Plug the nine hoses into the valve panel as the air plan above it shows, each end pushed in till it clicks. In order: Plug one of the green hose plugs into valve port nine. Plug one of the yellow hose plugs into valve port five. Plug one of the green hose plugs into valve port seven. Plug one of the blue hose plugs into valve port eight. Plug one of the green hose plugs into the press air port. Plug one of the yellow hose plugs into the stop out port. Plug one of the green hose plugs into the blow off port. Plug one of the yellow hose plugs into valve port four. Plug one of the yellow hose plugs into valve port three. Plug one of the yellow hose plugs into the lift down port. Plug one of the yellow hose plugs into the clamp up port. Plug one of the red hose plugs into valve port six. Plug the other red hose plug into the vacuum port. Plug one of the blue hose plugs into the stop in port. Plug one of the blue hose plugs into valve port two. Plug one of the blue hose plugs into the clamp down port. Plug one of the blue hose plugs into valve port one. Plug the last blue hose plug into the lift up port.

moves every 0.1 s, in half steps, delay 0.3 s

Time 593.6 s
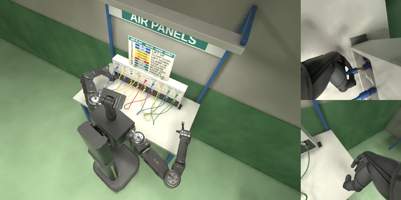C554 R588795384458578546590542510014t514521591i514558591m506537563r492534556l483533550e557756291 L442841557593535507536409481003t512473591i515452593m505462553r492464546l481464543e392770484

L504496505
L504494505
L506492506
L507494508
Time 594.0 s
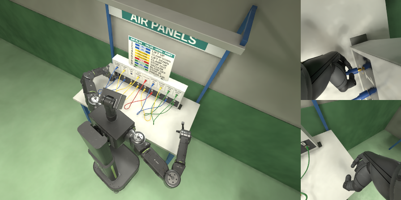C554 R588795384458578546590542510014t514521591i514558591m506537563r492534556l483533550e557756291 L442841557593535507536409481003t512473591i515452593m505462553r492464546l481464543e392770484

L508494511
hold
hold
hold
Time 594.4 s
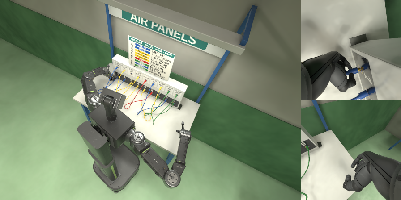C554 R588795385458578546590542510014t514521591i514558591m506537563r492534556l483533550e557756291 L442840558593536507536409481003t512472591i515451593m505462553r492464546l481464543e392770484

hold
hold
hold
hold
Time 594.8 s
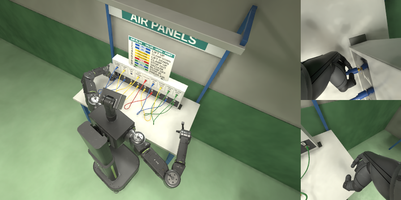C554 R588795384458578546590542510014t514521591i514558591m506537563r492534556l483533550e557756291 L442840558593536507536409481003t512472590i515451593m505462553r492464546l481464543e393770484

hold
hold
hold
hold
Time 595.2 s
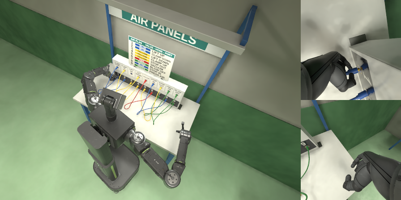C554 R588795384458578546590542510014t514521591i514558591m506537563r492534556l483533550e557756291 L442840558593536507536409481003t512472590i515451593m505462553r492464546l481464543e393770484

hold
hold
hold
L503496502t506476484
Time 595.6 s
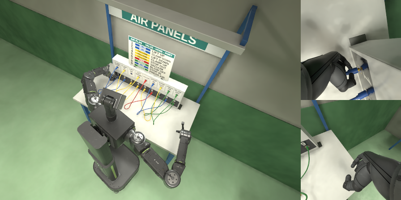C554 R588795384458578546590542510014t514521591i514558591m506537563r492534556l483533550e557756291 L442840558593536507536409481003t512472590i515451593m505462553r492464546l481464543e393770484

L502498497t506479488i505520485m500501501r500501501
L500498491t504490495i502509493m500502505r500503503l501502504
L497498485t503501499i500497498m500500506r500502507l501502506
L496498479t502503500i500494499m500501508r500501507l501502506
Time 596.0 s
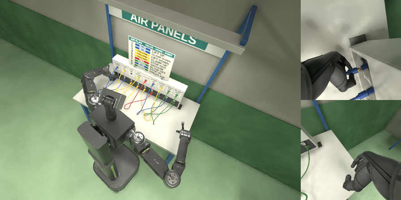C554 R588795384458578546590542510014t514521591i514558591m506537563r492534556l483533550e557756291 L442840558593536507536409481003t512472591i515451593m505462553r492464546l481464543e393770484

L491500475t501504500i499494500m500500504r500500505
Li499496500m500500503r500500502
Lt500501500i500499500r500500501l500500501
Li500501500r500500501
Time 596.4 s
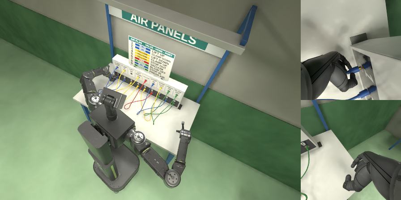C554 R588795385458578546590542510014t514521591i514558591m506537563r492534556l483533550e557756291 L442841556593536507536409481007t515474590i515447592m506463561r492466554l482467549e390769483

Lt500497500i501503500
Lt500495500i501505500
Li501505500
Li500505500
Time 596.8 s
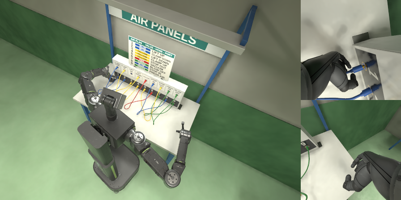C554 R588795385458578546590542510014t514521591i514558591m506537563r492534556l483533550e557756291 L441841554593535507536409481009t515476590i515445592m506463562r492466555l482467550e388768482

Li500505500
Lt500501500i499500500
Lt500495497i501507496m500500499r500500499l500500499
Lt501487493i503514492m500500497r500500497l500500498
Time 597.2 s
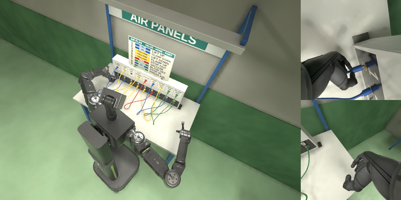C554 R588795385458578546590542510014t514521591i514558591m506537563r492534556l483533550e557756291 L441841554593535507536409481002t515472591i515450592m506463562r492466555l482467550e388768482

Lt502485491i504516490
L502498501t501489494i502511494m500500497r500500498l501500498
L506498506t501489494m500500497r500500498l501499498
L510498510r500500498
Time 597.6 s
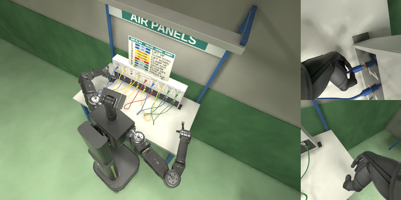C554 R588795385458578546590542510014t514521591i514558591m506537563r492534556l483533550e557756291 L441841554593535507536409481001t515472591i516453591m506463560r492466553l482467549e388768482

L513496514t502486492i502512493m500500497r500500498l500500498
L515496518t502485491i502513492r500500498l500500498
L517496519t503483490i503515492m500500498r500500498
Lt503481488i503516490m500500498r500500498l500500498
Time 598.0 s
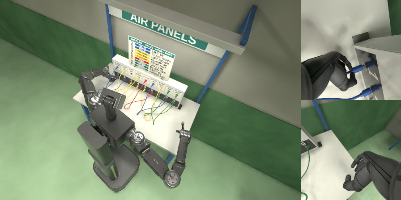C554 R588795384458578546590542510014t514521591i514558591m506537563r492534556l483533550e557756291 L441841554593536507536409481001t514472591i517454591m506463557r492466551l483466547e389769482

Lt503481488r500499498
Lm500499498l500499499
Ll500499499
hold
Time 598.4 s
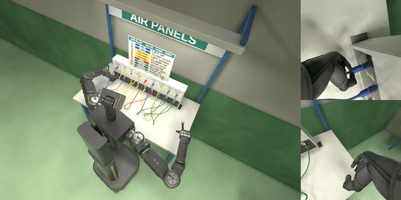C554 R588795384458578546590542510014t514521591i514558591m506537563r492534556l483533550e557756291 L442841556593536507536409481000t514472591i516454590m506463554r492466549l482466544e391770483

hold
Lr499499499l500499499
hold
L510496510
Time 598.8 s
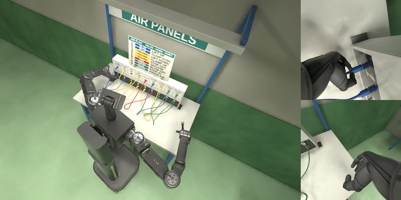C554 R588795384458578546590542510014t514521591i514558591m506537563r492534556l483533550e557756291 L442841556593536507536409481001t514472591i516454590m506462552r492465548l482466543e391770483

L503496504t503488492i502509495m500501503r500500501l500500501
L497494498t501499498i499497500m500501505r500501503l501502505
L492492498t501507500i499489501m500501508r500501505
L485490498t500509501i498487502m500500504r500501504l500501503
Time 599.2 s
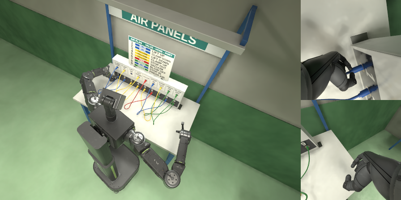C554 R588795384458578546590542510014t514521591i514558591m506537563r492534556l483533550e557756291 L442841556593536507536409481001t514471591i516454590m506462552r491465547l482465543e391770483

L474490497t500508501i498488502l500500502
L462488490501500498500t500503500i499496501m499500503r500500502
L450488470t500500499
L443488450i500502500r500500502l500500501
